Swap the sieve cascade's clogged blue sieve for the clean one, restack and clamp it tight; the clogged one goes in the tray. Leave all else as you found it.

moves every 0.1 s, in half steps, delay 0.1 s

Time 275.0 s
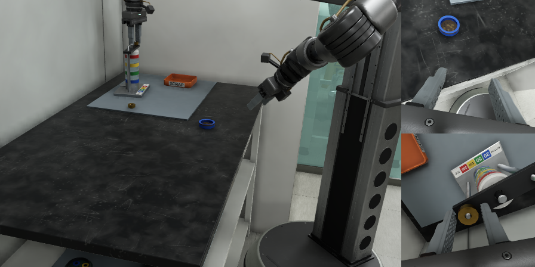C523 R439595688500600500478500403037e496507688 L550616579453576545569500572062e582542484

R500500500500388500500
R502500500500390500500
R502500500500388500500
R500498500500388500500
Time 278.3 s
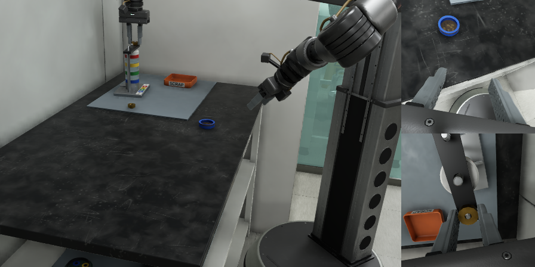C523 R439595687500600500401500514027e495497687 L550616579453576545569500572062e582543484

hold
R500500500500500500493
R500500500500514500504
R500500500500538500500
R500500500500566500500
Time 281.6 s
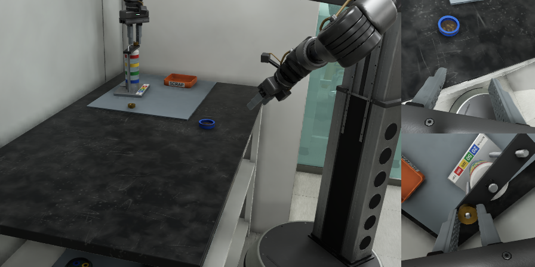C523 R439595688500600500426500433026e496508688 L550616579453576545569500572062e582543484

hold
R500500498
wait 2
R500500498500502500518
hold
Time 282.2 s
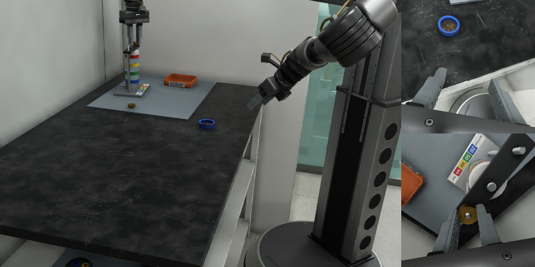C523 R439595688500600500425500434025e496508688 L550616579453576545569500572062e582543484

hold
hold
hold
hold
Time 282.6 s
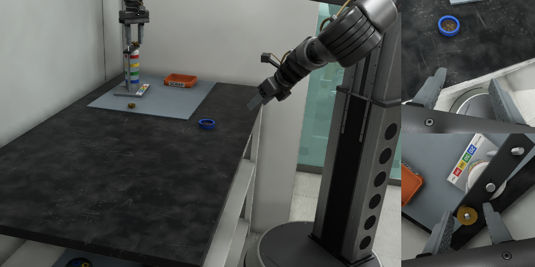C523 R439595687500600500425500434043e496509688 L550616579453576545569500572062e582543484

R502498502
R502486502
R501472496500494500500
R502464473500464500500
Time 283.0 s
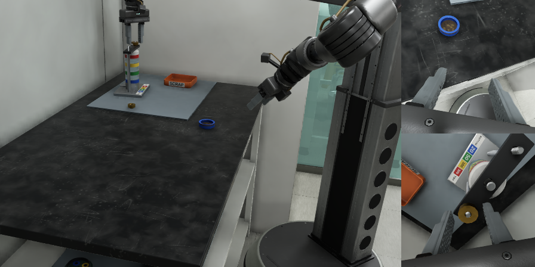C523 R439593688500600500425500434043e496508688 L549616579453576545569500572062e582543484

R503462445500432500500e499468506
R507472418500410500500e491458497
R508484397500400500500e483456480
R510492385500396500500e479460467
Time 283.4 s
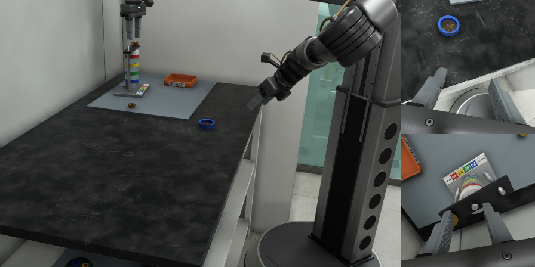C523 R440587675500600500467500406043e496502689 L550616579453576545569500572062e582543484

R512496383500396500500e473470456
R511504389500398500500e474486449
R509512393500398500500e473496442
R507526404500396500500e474504437
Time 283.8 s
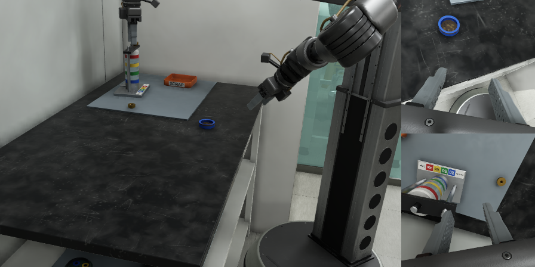C523 R442587651500600500541500409043e491495681 L550616579453576545569500572062e582542484

R507536416500396500500
R507552430500396500500
R505562441500396500500
R505574455500396500500
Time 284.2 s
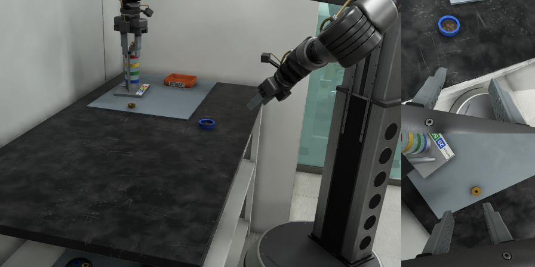C523 R443596634500600500593500462043e487498668 L550616579453576545569500572062e582543484

R503586467500396500500
R503600479500396500500
R500604488500398500500
R499600494498406500500
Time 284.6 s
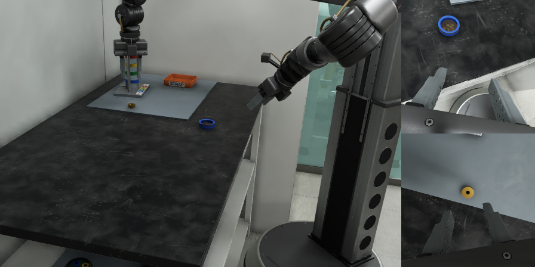C523 R444615627501600501593499536043e486507656 L550616579453576545569500572062e582543484

R500588498498420502500e514570461
R500566502500442502500e516560471
R500542502500464502500
R500518502
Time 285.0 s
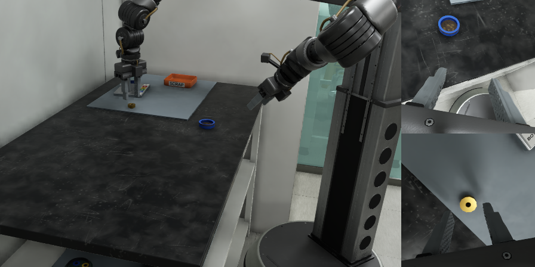C523 R444632627500600500563500577043e488520646 L550616579453576545569500572062e582543484

R500504500500496500500
hold
hold
hold
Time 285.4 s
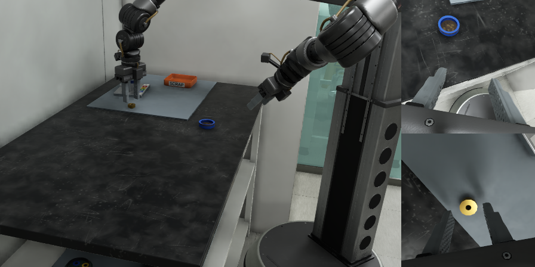C523 R444633627500600500560500580043e489523644 L550616579453576545569500572062e582543484

R500512500
R500526500
R502532500
R500526500
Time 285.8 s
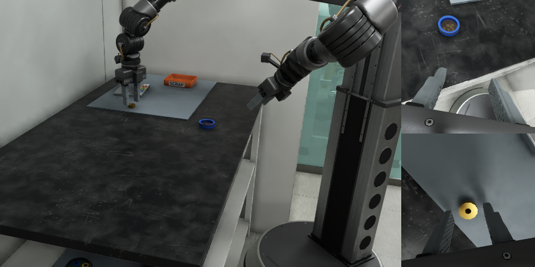C523 R444637627500600500560500580043e490527641 L550616579453576545569500572062e582543484

R500516500
R500506500
hold
hold
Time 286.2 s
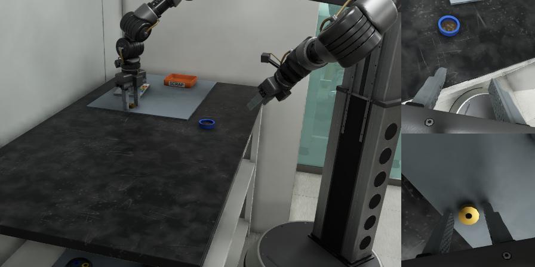C523 R444640627500600500560500580043e491529640 L550616579453576545569500572062e582543484

hold
R500498500500500500493
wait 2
R500500500500500500493
R500500500500500500493
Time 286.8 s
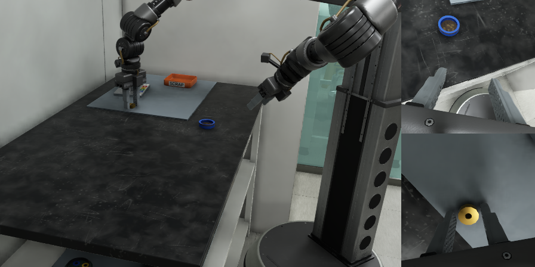C523 R444639627500600500560500580032e491529640 L550616579453576545569500572062e582543484

R502500500500500500493
R502500500500500500493
R500500500
R500500500500500500493
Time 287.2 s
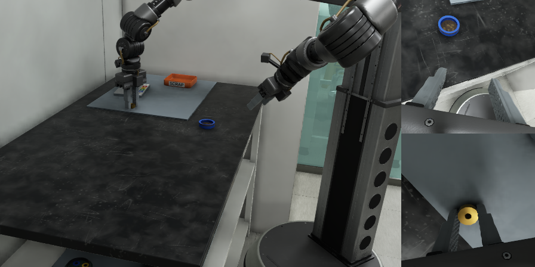C523 R444639627500600500560500580026e491529640 L550616579453576545569500572062e582543484

hold
R500494500500494500500
R500482500500486500500
R500460502500470500500
R502432500500450500500e477434546
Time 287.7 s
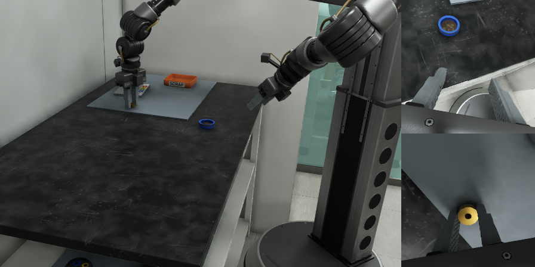C523 R444638627500600500556500583026e491527641 L549616579453576545569500572062e582543484

R502408500500430500500e478420554
R500390500500416500500e480410554
R499382504500406498500e485408549
R499382508500402498500e494414550
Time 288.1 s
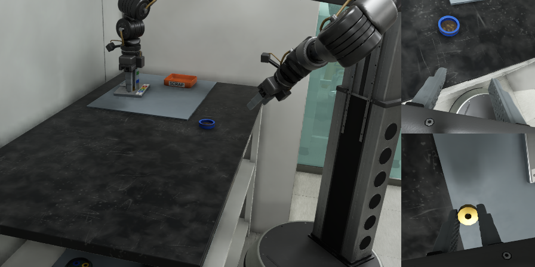C523 R444620627499600500512500599026e486511652 L549616579453576545569500572062e582542484

R497388517500400498500e500428549
R494398529500398498500e503432544
R491414544500398498500e507446543
R487430559500398500500e513460546
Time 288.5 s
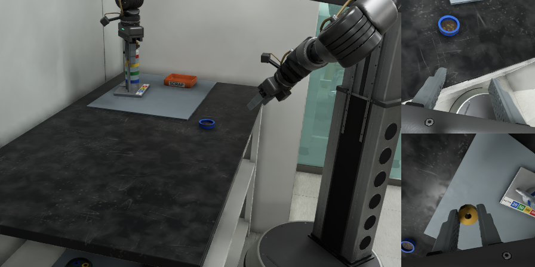C523 R443597631500600500443500582026e485495662 L550616579453576545569500572062e582543484

R482452580500396500500e514474550
R479476600500398500500e516492552
R478494607502406500500e515510544
R479504597500414500500e511512533
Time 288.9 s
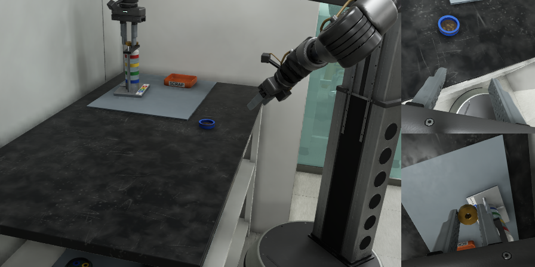C523 R440586647500600500402500522026e488489673 L550616579453576545569500572062e582543484

R483512574500430500500
R491516544500450500500
R497512517502472502500
R499506504
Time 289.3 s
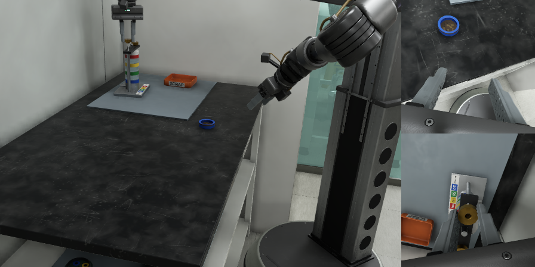C523 R436589663500600500405500469026e490491677 L550616579453576545569500572062e582543484

hold
R500500500500500500500
hold
R502500500500498500500
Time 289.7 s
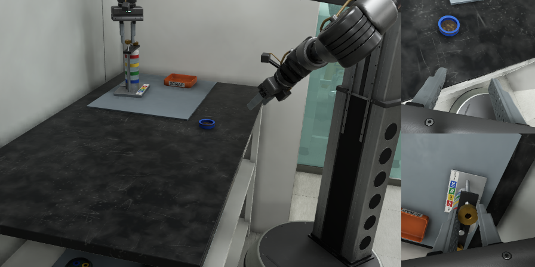C523 R436589663500600500406500467026e490491677 L550616579453576545569500572062e582543484

R502504500500492500500
R502508500500486500500
R500510500
R500510500
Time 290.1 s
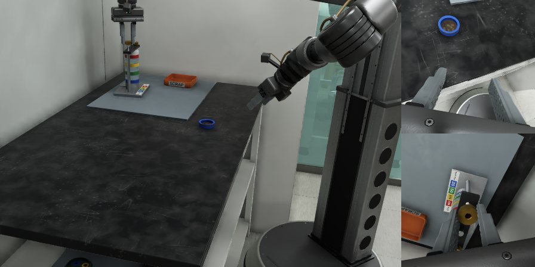C523 R436590664500600500408500462026e490492677 L550616579453576545569500572062e582543484

R500510500
R500508498
hold
hold
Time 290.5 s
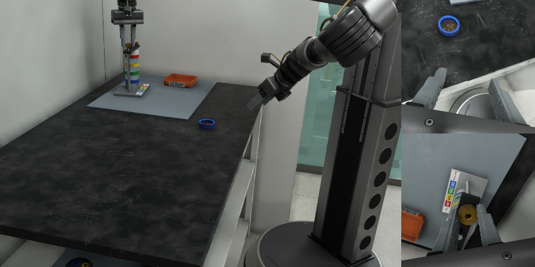C523 R436592663500600500408500461026e489493676 L550616579453576545569500572062e582543484

hold
R500504500
R500508500
R502512500
R502510500500504500500
